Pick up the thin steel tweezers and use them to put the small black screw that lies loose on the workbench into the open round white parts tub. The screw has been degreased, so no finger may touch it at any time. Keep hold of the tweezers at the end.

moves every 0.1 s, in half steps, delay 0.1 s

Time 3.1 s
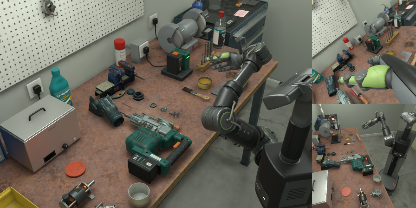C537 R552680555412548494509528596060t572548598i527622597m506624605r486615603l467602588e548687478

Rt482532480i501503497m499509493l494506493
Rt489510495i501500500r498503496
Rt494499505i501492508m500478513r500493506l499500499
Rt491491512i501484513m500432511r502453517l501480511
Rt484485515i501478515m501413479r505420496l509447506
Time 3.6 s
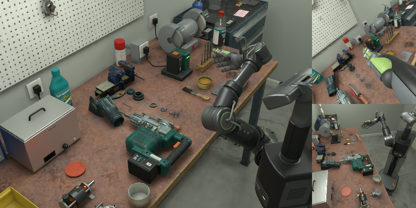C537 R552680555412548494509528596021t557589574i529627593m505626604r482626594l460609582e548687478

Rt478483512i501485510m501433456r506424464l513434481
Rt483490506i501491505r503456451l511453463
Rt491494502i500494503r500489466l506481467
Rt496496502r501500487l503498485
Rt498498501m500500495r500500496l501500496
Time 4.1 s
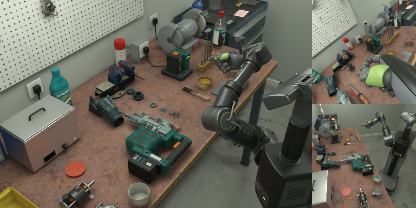C537 R552680555412548494509528596000t535573587i530606606m506546567r488544560l473542558e548687478

R500500500l501500496
R498500504499502501500t499499501
R496500511495508507500t500499499
R493502522491512511500e501498501
R489506533486518515500t500500499e504494502
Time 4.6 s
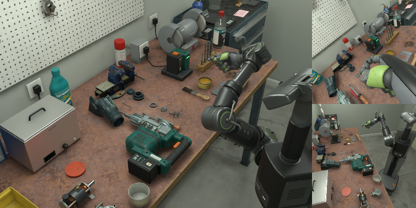C537 R552680556411546495511530595000t533571588i530604607m506546563r488543558l474542554e548687479

R487506543482522519500e506492500
R484508551479528524500e505494503
R479510561477532528500e504494504
R476514567474536534500e504494504
R473518572471540539500e505492506
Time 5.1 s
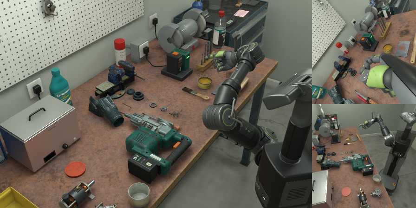C537 R548681567405531506521546586000t533571587i530604607m506546563r488543558l474542554e549686479

R470524575466544546500e505494506
R466528576463548552500e505492506
R463532576460550557500e507492505
R460536570456552562500e507492505
R456544565455554567500e508492506
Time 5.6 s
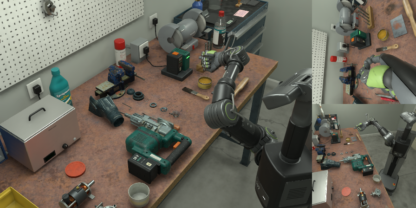C537 R540687588408498539522579557000t533571587i530604607m506546563r488543558l474542554e551683481

R455550558452554569500e507492505
R453556547450554573500e510490505
R451562535448556578500e508490503
R450568522448556580500e510490502
R447572509447558582500e510492502
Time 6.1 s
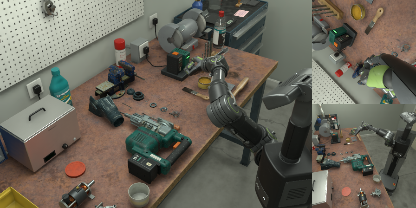C537 R530699601443476579484597518000t533571587i530604607m506546563r488543558l474542554e553681482

R446576497447556582500e510492502
R444576482448556583500e510492502
R448576468450554582500
R449574457451554578500
R450570446454552575500
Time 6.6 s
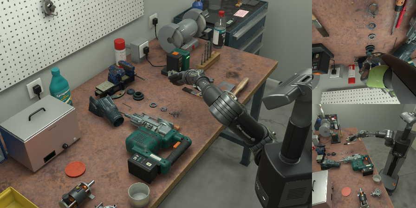C537 R518718600497495600429570502000t533571587i530604607m506546563r488543558l474542554e555679482

R453566440456550571500
R456562435458550567500
R459556432461546561500e510490502
R463548431465544555500e508492501
R469542431470540551500e510492499
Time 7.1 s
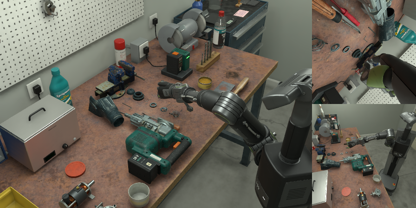C537 R508734585529536589406527519000t533571587i530604607m506546563r488543558l474542554e557677481

R471534434473538545500e510494499
R477528440478534538500e508494501
R482522446481530530500e507494502
R487518455484524525500e507494502
R489512464487518519500e504496502
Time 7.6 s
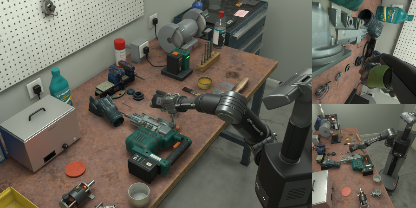C537 R502742571536562570410503544000t533571587i530604607m506546563r488543558l474542554e559676481

R493508474491512514500e504498502
R497504484495508507500e501498501
hold
hold
hold
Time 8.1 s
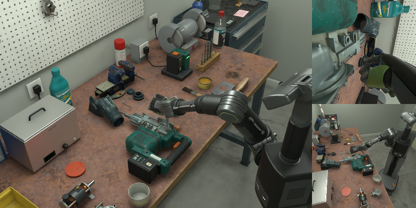C537 R501744566536568564414498551000t533571587i530604607m506546563r488543558l474542554e560676481

hold
hold
R503496497
hold
R503496497
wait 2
R497496505486496505500
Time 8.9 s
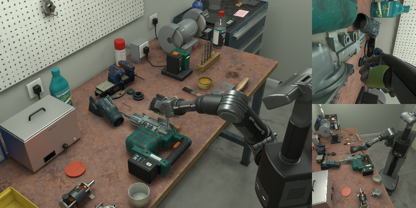C537 R501744566536568564414498551000t533571587i530604607m506546563r488543558l474542554e560676481

R493494514471494510500
R490494522460490512500
R490498525458490510500
R489500523458490510500
R487504522460490512500e544512610
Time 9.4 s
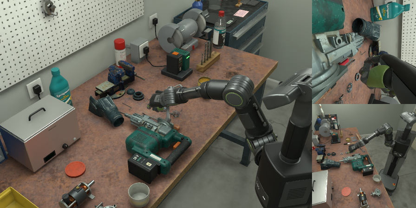C537 R499744570528584546411505545000t533571587i530604607m506546563r488543558l474542554e571670505

R487510522460490512500e532524597
R487514525460490512500e521532588
R486520526460490512500e512540580
R485524529460490512500e502548575
R485530529458490510500e497558572
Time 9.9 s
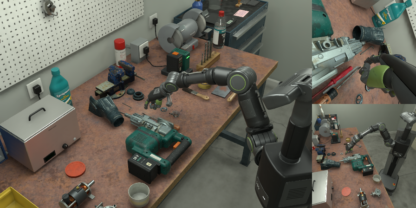C537 R495748575517597517407510536000t533571587i530604607m506546563r488543558l474542554e576678525

R486534526463492509500e489562566
R489546518474494507500e480548541
R492556509e474530515
R497554503e474516501
R499540499
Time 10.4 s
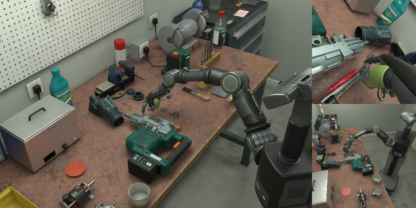C537 R492757580511599496405512528000t533571587i530604607m506546563r488543558l474542554e573687534

R500522497
hold
hold
hold
hold
hold
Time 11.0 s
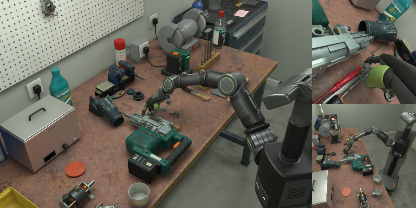C537 R492763580511599496405512528000t533571587i530604607m506546563r488543558l474542554e571689534

R501506501
R501514507
R508514512
R512506516
R517500519
R521498521
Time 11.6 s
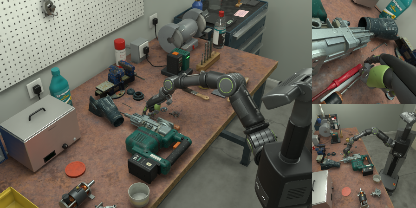C537 R493765582511599496405512528000t533571587i530604607m506546563r488543558l474542554e571690535

R521498524e502506506
R521498524e500504503
R520498525e498506504
R519498521e501506504
Re499504501
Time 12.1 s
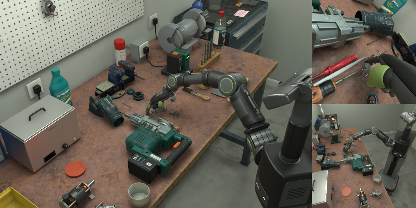C537 R497765588511599496405512528000t533571587i530604607m506546563r488543558l474542554e572691536

R501498499
hold
hold
hold
hold
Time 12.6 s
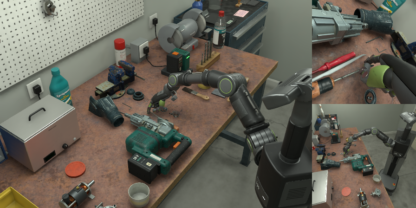C537 R498765589511599496405512528000t533571587i530604607m506546563r488543558l474542554e571691536

R505494493500488494500e489504499
R509492486499476487500e483506496
R510490481498466483500e479512497
R510492478498466483500
R511494477497468484500
R511496477498472486500
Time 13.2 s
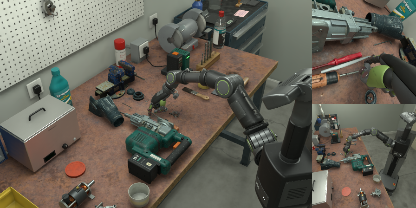C537 R500764586521598499403521511000t533571587i530604607m506546563r488543558l474542554e568692536

R507498478498482491500
R500498482
hold
R500500497500500500500
R503506500
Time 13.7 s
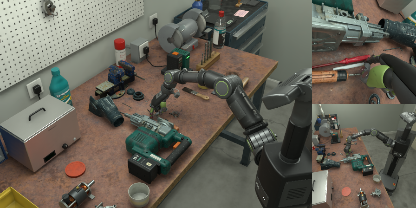C537 R501764582527596500404527498000t533571587i530604607m506546563r488543558l474542554e567693535

R503510500
R501512499
R503510497
R515510490
R530510479
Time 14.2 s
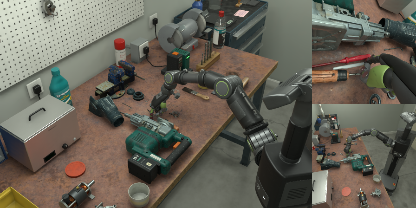C537 R501765582526597501403526498000t533571587i530605607m506546563r488543558l474542554e568693536

R542510469i501498500e520458477
R549508462i502496501e515454468
R552506459e512454463
R551508461i502496502e514460464
R549508459e512462463
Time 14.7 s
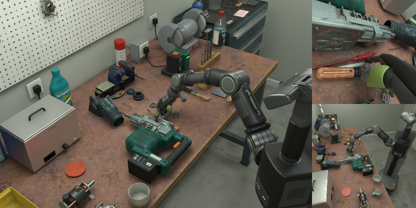C537 R510765575525597501403525498000t533571587i530608605m506546563r488543558l474542554e573682529

R548508458i502495502e510466460
R548506455i501493503e508468458
R547504456i501492503e507470457
R547506453i500493503e505472458
R547506456i500493502e505474458
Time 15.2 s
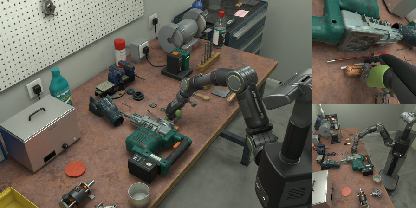C537 R520766566525597501403525498000t533571587i531605607m506546563r488543558l474542554e577674519

R548506455i500494502e508476458
R549506456e507478457
R549506456e503482455
R551506458e500484452
R549506459e499486453
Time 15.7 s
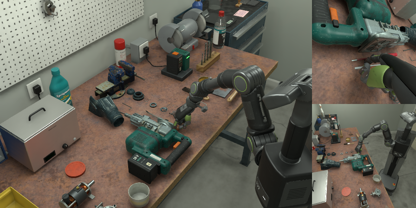C537 R530766557525597501403525498000t533571587i530604607m506546563r488543558l474542554e580669509

R548506460i500495502e497488454
R543508464e493492458
R537508470e489494464
R525506480e489498478
hold
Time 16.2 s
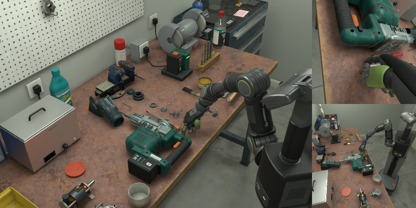C537 R540766550525597501403525498000t533571587i530605607m506546563r488543558l474542554e580666500

Ri501494502
hold
Ri501494502
R501500499
R499490499e477504480
R486484515e456512480
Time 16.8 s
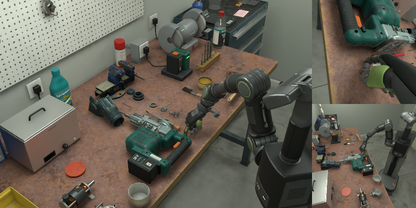C537 R540765549526597500403526498000t533571587i531600609m506546563r488543558l474542554e579667499

R469484538i500501500e435522496
R463490549i499504498e435528514
R472500538i499505498e451524517
R487508519e471516510
R498510504e480510504
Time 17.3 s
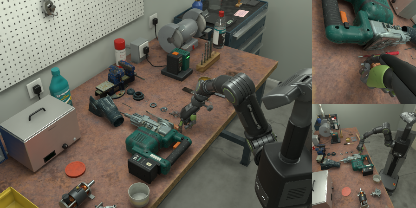C537 R534764557527596500404527497000t533571587i530603607m506546563r488543558l474542554e568671500

R501512499e483508502
R500512497e484508500
R506512492e492504497
R517512483e501498489
R529512472e504496478
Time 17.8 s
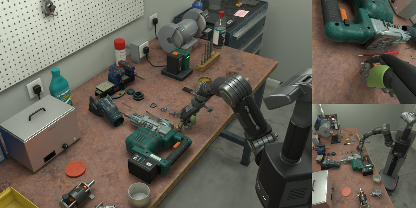C537 R535765557525597501403525498000t533571587i528606606m506546563r488543558l474542554e565672499

R541510461i502498501e501496465
R547508456i502497502e500496457
R551508455i503495502e500498457
R549506456i502493503e497500454
R551504455e499500453
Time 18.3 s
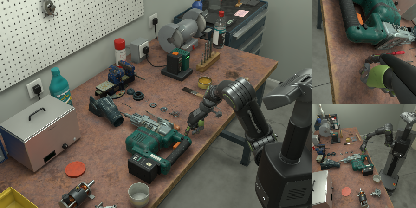C537 R544766549525597501403525498000t533571587i530609605m506546563r488543558l474542554e566671492

R549504456i501492503e504498459
R544504459i501492503e511498467
R536506468i501492503e510498475
R527506476e505500482
R518500484i500492503
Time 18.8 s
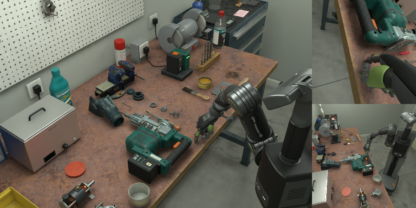C537 R553766540525597501403525498000t533571587i531607606m506546563r488543558l474542554e569670483

R510488491
R491480505
R464476529i500498500
R440484550i500504499
R428494564i500505498
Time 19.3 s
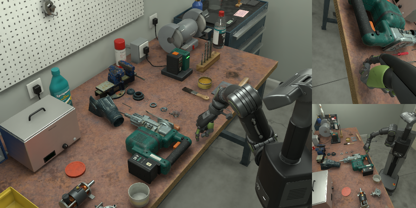C537 R549762544527596501404527498000t533571587i531600609m506546563r488543558l474542554e567671484

R439502551
R464502529e477512525
hold
hold
hold
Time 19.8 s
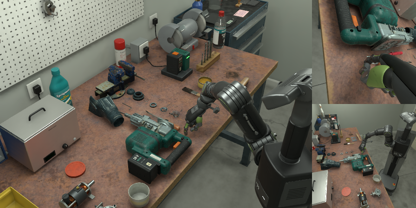C537 R541763551527596500404527498000t533571587i531604607m506546563r488543558l474542554e562673490

R476490516501496507500
R450484534501490513500
R430486548499488517500
R429496555499486517500
R433508557499488517500
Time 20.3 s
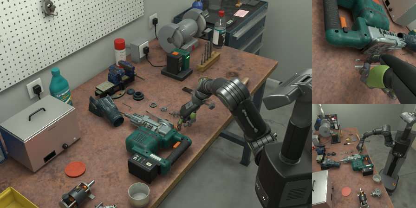C537 R530761559518598501402518491000t533571587i531604607m506546563r488543558l474542554e562674500

R439514554499488514500e486528571
R458516537e486526550
R478512520501498504500e490518528
R493506504e496506511
Re498502504
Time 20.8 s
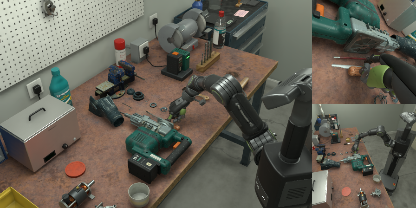C537 R520764568512599502402512486000t533571587i531604607m506546563r488543558l474542554e560679510

hold
hold
R501500499
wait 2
R504504499
R508510501
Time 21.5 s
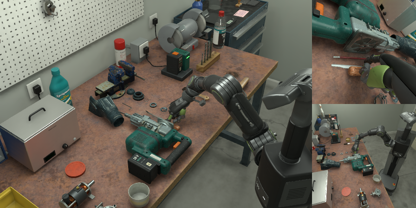C537 R521764568512599502402512486000t533571587i531604607m506546563r488543558l474542554e560679510

R510512502
R510506505
R508500506
R508498506
R504500502
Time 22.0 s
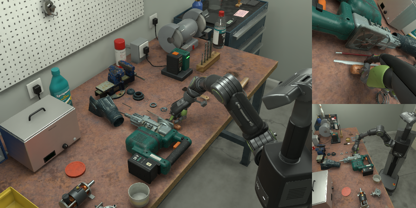C537 R523766569512599502402512486000t533571587i531604607m506546563r488543558l474542554e560679512

R501502499
R499506496
R500510497
R500512497
R501512499
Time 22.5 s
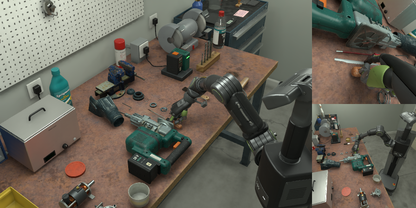C537 R523767569511599502402512486000t533571587i531604607m506546563r488543558l474542554e560680513

R506512492500500500500i499500500
R514510485
R524510476i500499501
R535508467t500498503
R541506461i501496502e507484475
